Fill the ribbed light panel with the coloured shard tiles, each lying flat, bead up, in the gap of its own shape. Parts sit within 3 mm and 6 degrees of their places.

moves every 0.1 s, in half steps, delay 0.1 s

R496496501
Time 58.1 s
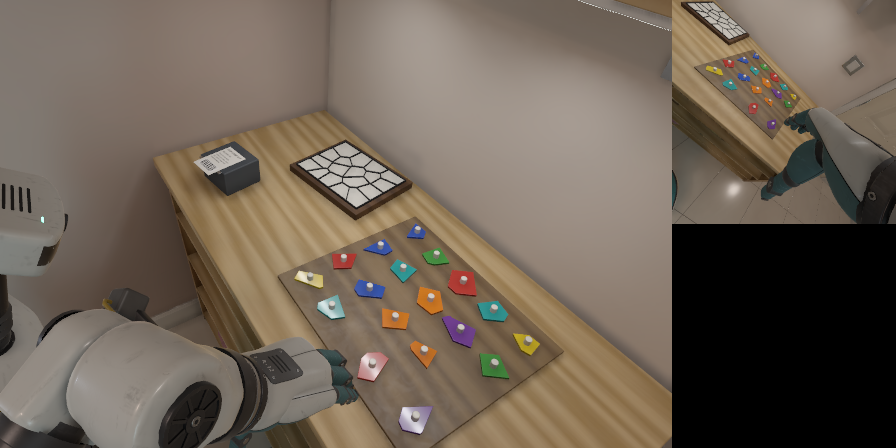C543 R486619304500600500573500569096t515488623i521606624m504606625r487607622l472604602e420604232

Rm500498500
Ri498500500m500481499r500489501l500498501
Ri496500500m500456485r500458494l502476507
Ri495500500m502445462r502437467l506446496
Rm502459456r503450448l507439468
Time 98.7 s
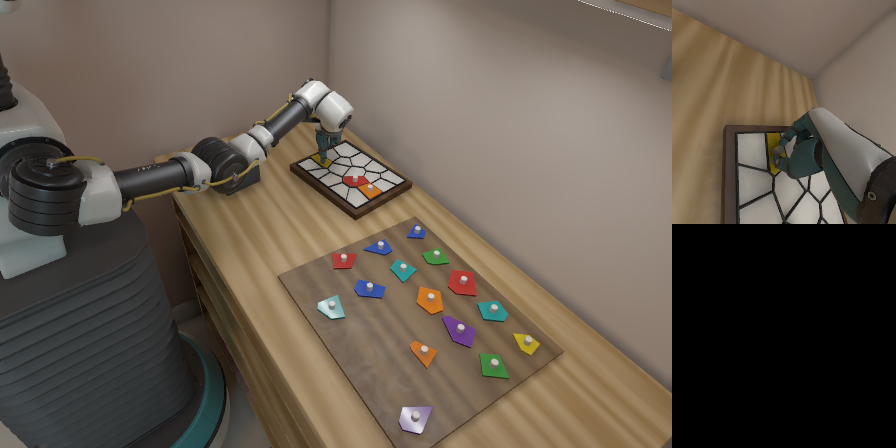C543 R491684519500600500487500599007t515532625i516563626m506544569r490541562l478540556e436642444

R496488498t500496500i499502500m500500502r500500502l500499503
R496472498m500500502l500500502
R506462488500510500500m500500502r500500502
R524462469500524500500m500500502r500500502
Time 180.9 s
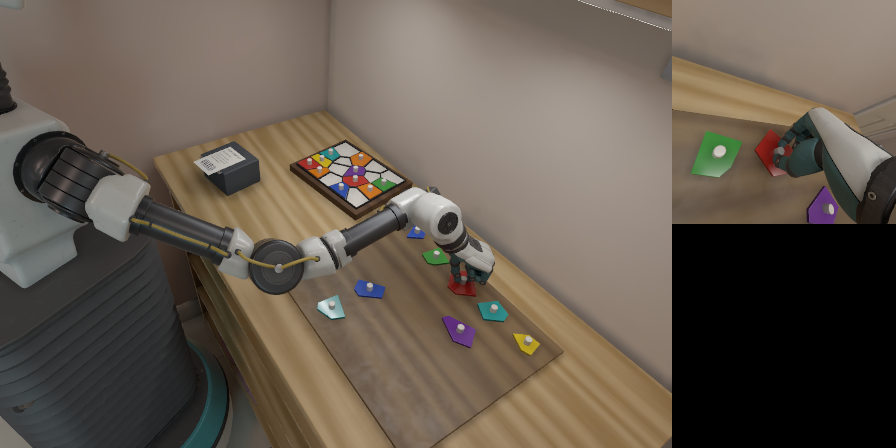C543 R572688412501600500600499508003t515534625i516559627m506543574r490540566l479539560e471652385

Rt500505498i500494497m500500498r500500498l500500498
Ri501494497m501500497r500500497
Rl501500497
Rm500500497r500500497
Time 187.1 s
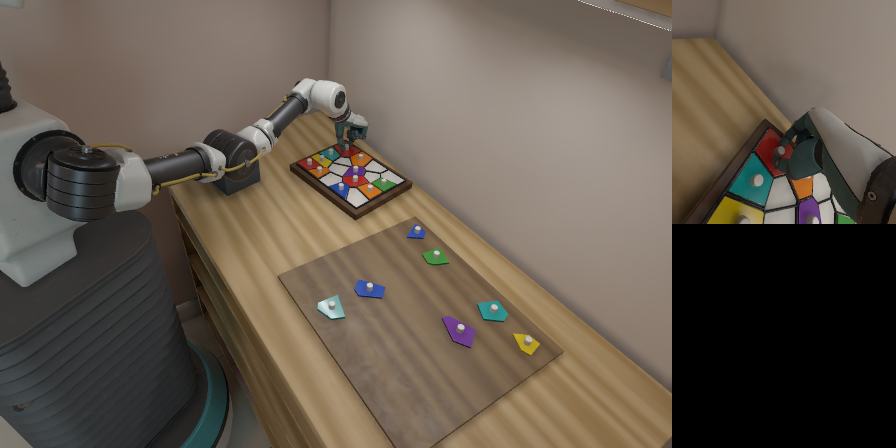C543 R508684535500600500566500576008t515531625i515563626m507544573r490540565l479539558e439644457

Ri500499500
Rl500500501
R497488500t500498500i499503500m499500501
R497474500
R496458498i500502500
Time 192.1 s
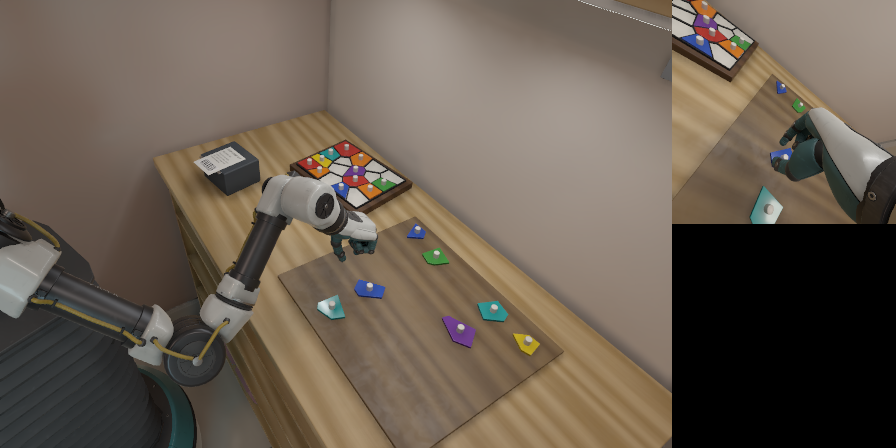C543 R506672407501600500589499545010t515529625i515564625m506544574r490540566l479539559e440667344

R463522414500562500500
R467540429501552502500
R476550453500536503500
R485546474498522501500
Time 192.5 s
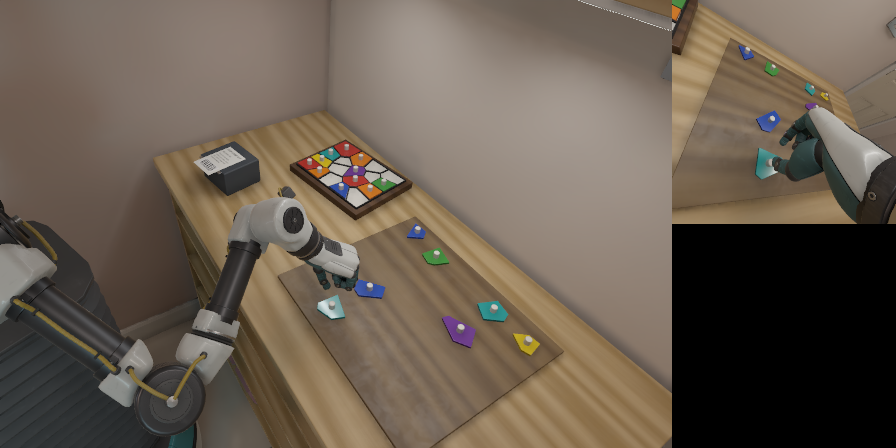C543 R500679393500600501599500512010t515529625i515564625m506544574r490540566l479539559e437664326

R493532491
R498516497
hold
hold
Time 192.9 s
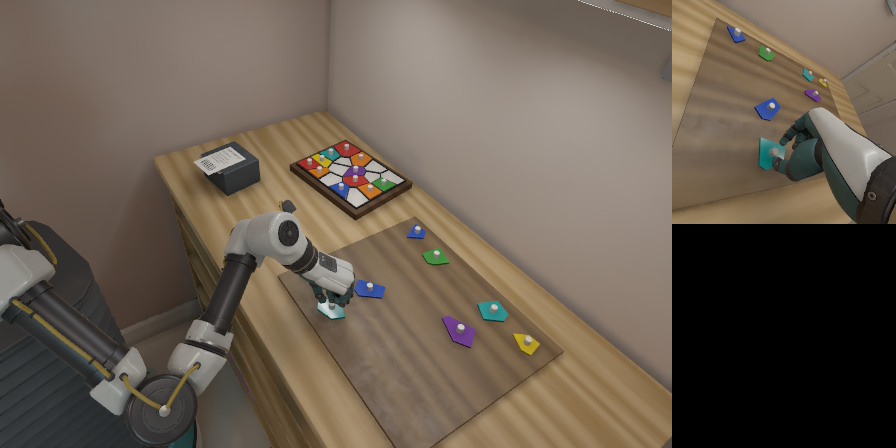C543 R499684392500600500600500508010t515529625i515564625m506544574r490540566l479539559e435666326

hold
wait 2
R500496503
hold
hold
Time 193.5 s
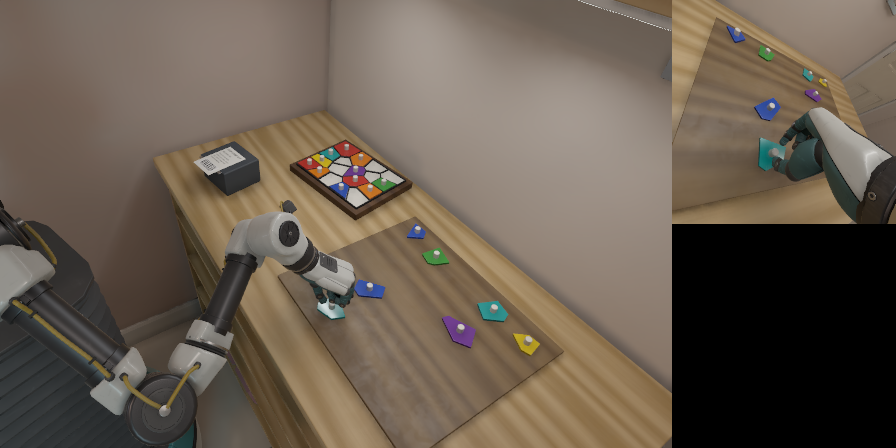C543 R500683392500600500600500508010t515529625i515564625m506544574r490540566l479539559e435667327

hold
R498510501
R498520501t500506500i500495500
R498524501
R497514500t500506500i500495500
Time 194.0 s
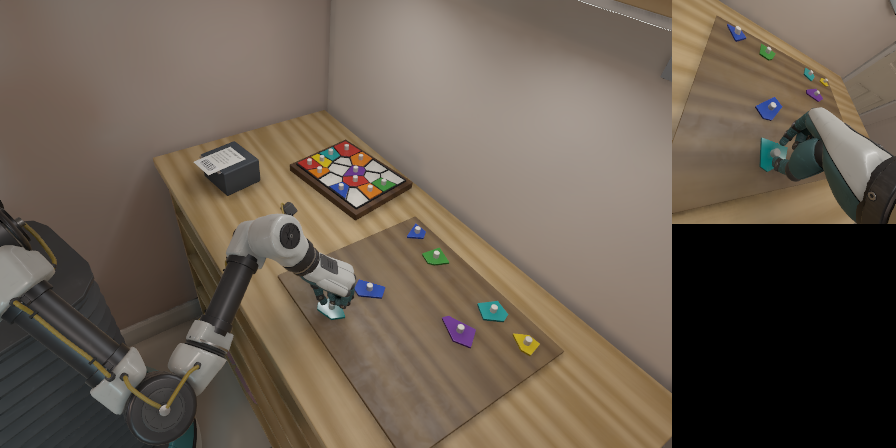C543 R500686392500600500600500508009t515530625i515564626m506544574r490540566l479539559e434668327

R497506500t501505500i501494500
Rt500502499i500498499
Rt501504498i501495498m500500498r500500498l500500499
Rm500500497r500500497l500500497
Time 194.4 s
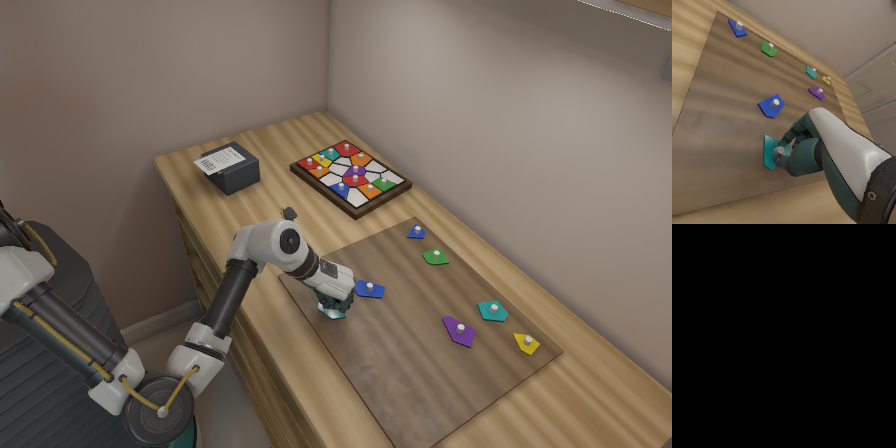C543 R500688392500600500600500508002t515534625i516560626m506544574r490540566l479539559e433670327

Rt501506499i501494499
Rt500506499m500500497r500500497l501501497
hold
R498490501m500500497r500501498
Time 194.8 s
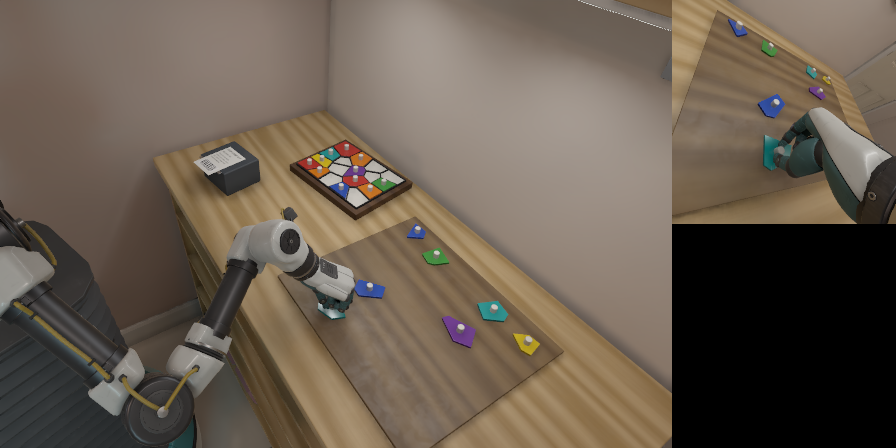C543 R500688392500600500600500508002t515535625i516559626m506544571r490540562l479540556e433670327

R498478501
R498454501
R497430500
R497422500
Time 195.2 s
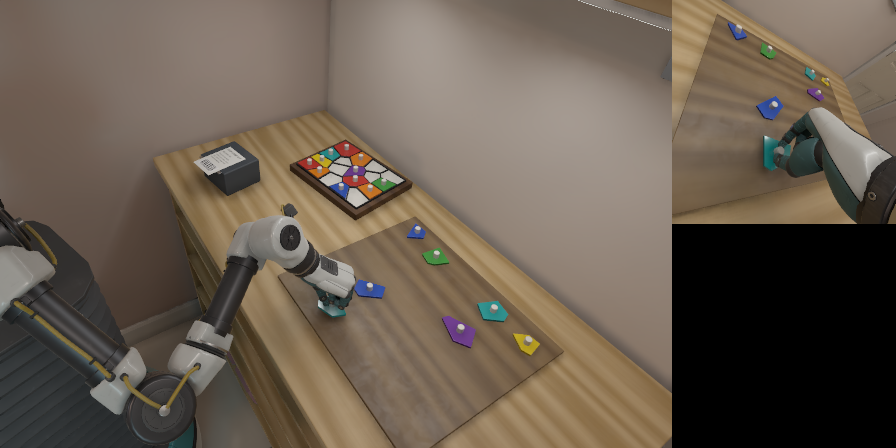C543 R500683392500600500600500508002t515535625i516559626m506544568r490541561l479540555e436666327

R497428500
R497452500
R497474500
hold
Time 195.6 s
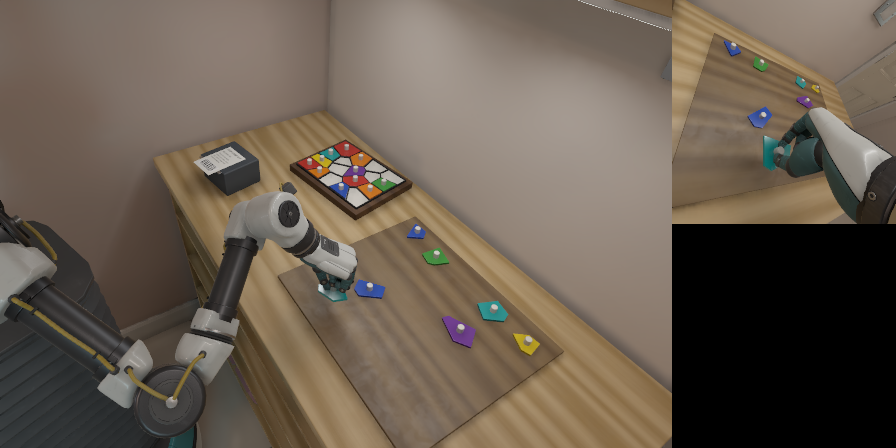C543 R500672392500600500600500508002t515535625i516559626m506544568r490541561l479540555e440661327

hold
hold
B502497504
B508488517
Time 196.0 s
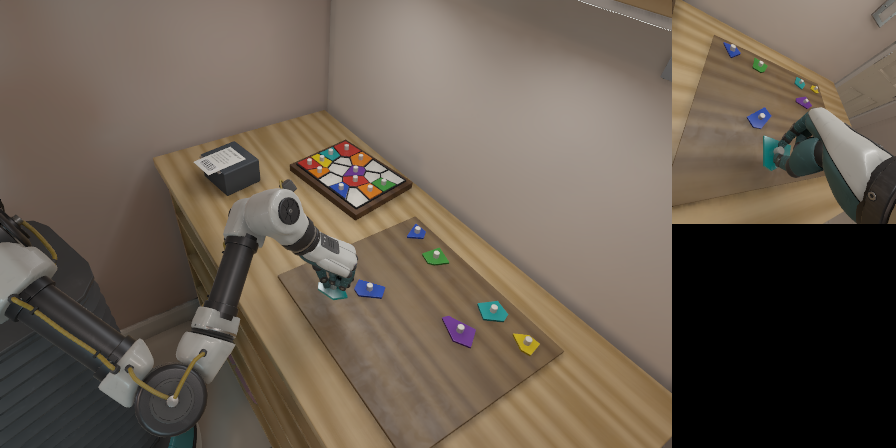C543 R500671392500600500600500508002t515535625i516559626m506544568r490541561l479540555e440661327

B517475535
B526463552
B531456562
B533454565
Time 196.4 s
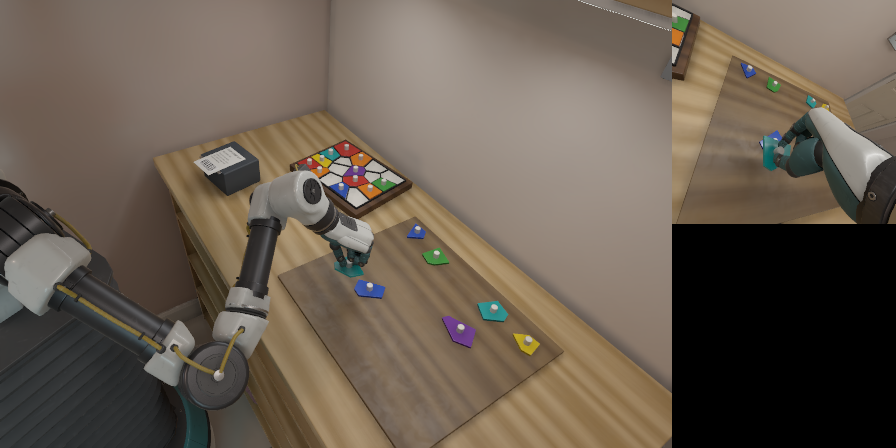C543 R510671410500600500598500519002t515535625i516559626m506544568r490541561l479540555e455660336

B532456563
B528462555
B520472542
B511485522
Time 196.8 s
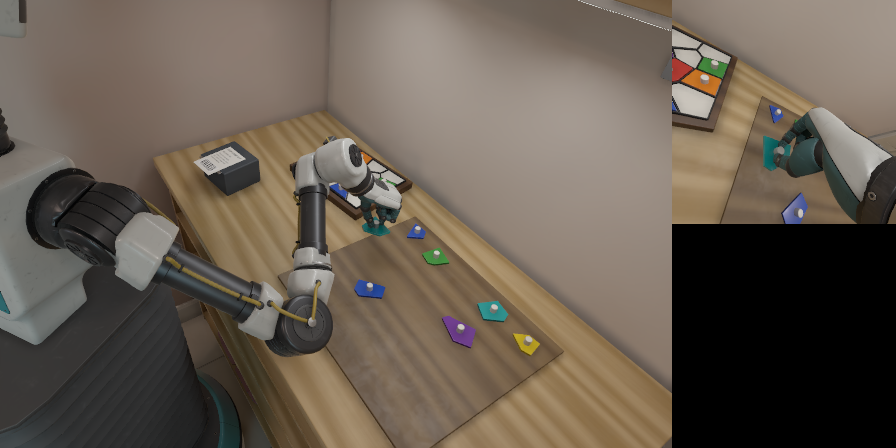C543 R524672440500600500593500536002t515535625i516559626m506544568r490541561l479540555e483661359

hold
hold
hold
Rt502506499
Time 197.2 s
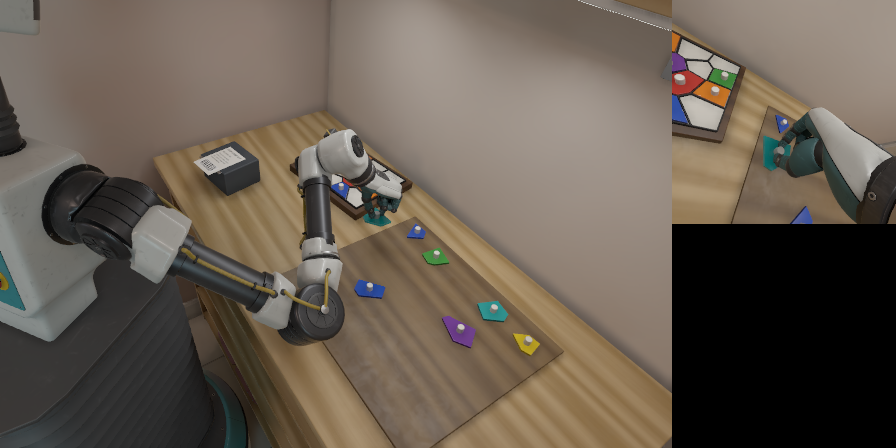C543 R524671444500600500592500538002t515535625i516559626m506544568r490541561l479540555e488660364

hold
hold
hold
hold
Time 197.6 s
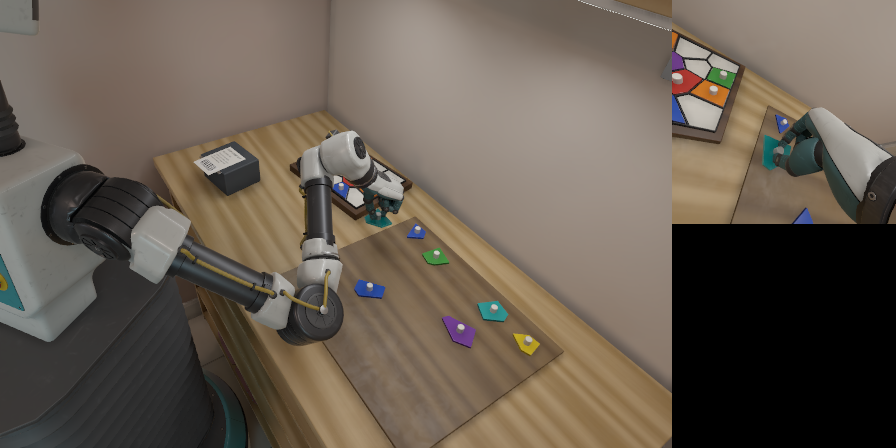C543 R525672444500600500592500538002t516535625i516559626m506544568r490541561l479540555e488661364

hold
hold
hold
R501496514500494500500
R508496532500486500500
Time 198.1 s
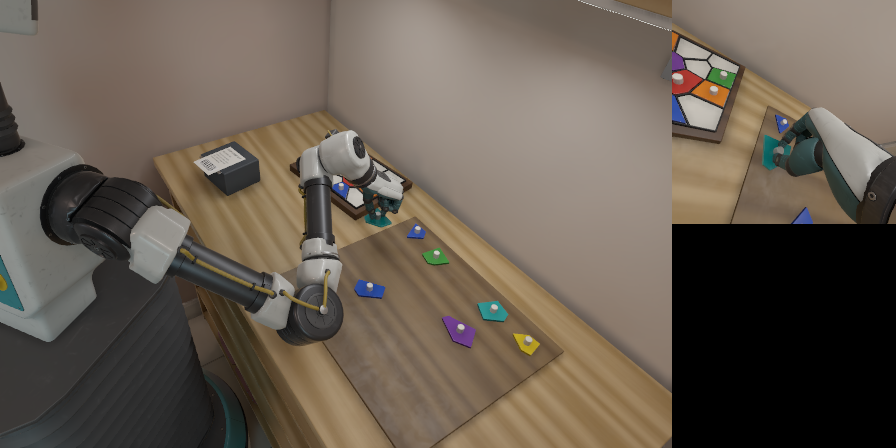C543 R525671444500600500592500538002t516535625i516559626m506544568r490541561l479540555e488661364

R515496557500476500500
R518496578502470499500
R519496602502464499500
R518496620502464499500t500506498
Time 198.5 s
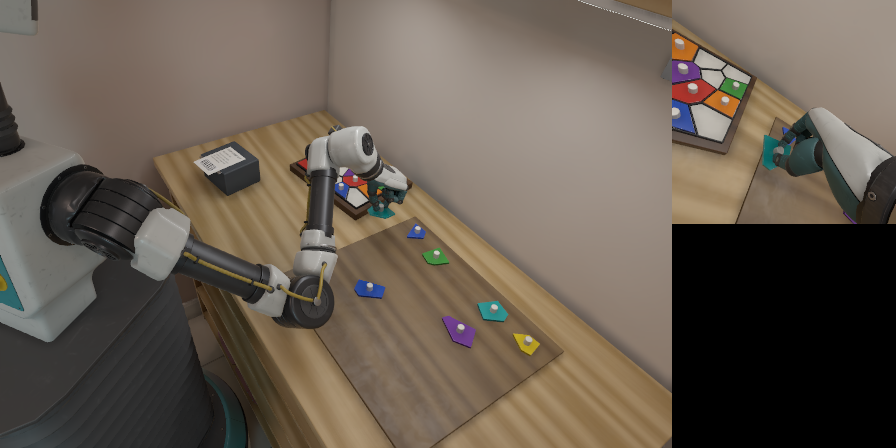C543 R528671454499600500586501550002t516535625i516559626m506544568r490541561l479540555e483668379

R515496628500472497500
R509496631500484497500
R501496631500496497500
R497496629502506499500
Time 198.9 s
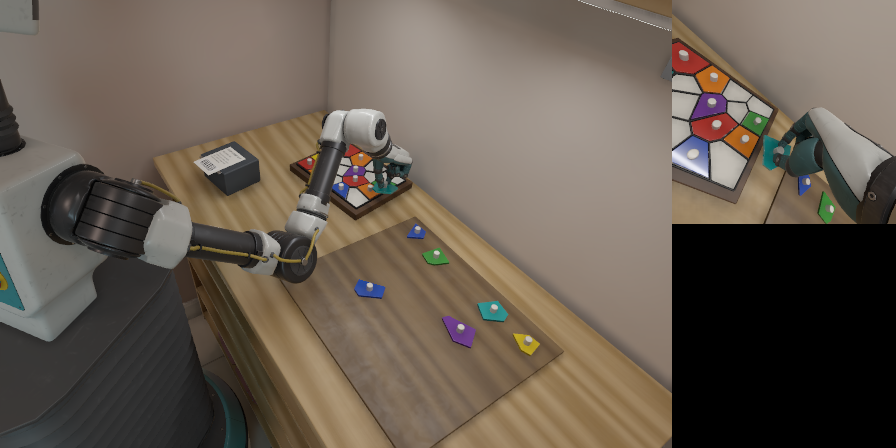C543 R531671481499600500575501566002t515535625i516559626m506544568r490541561l479540555e471664415

R493498620502516499500
R490500607502520499500
R488508591500522497500
R488516573500520497500
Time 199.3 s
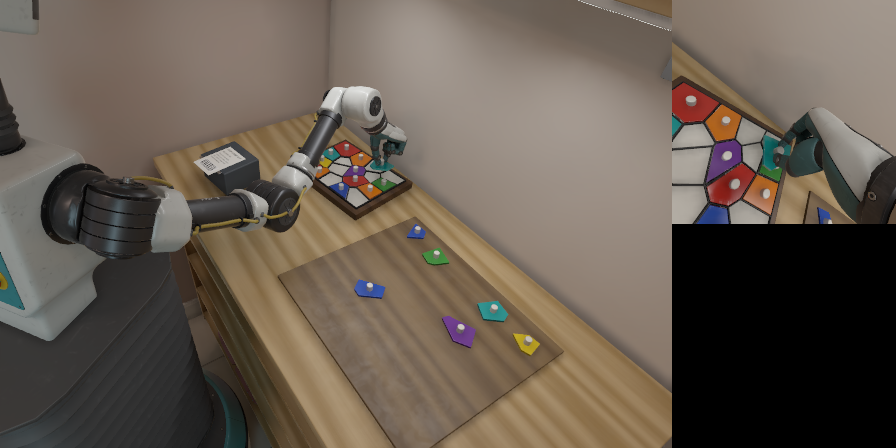C543 R530672502499600500580501560002t515535625i516559626m506544568r490541561l479540555e464653430

R491524550502514499500
R494524528502510499500
R496518511
R497510502
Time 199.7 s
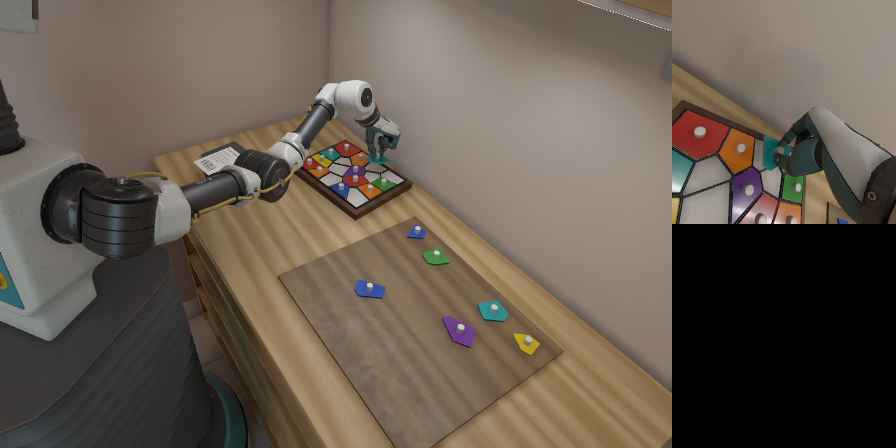C543 R529677514500600499585501552002t515535625i516559626m506544568r490541561l479540555e459643439

hold
hold
hold
hold
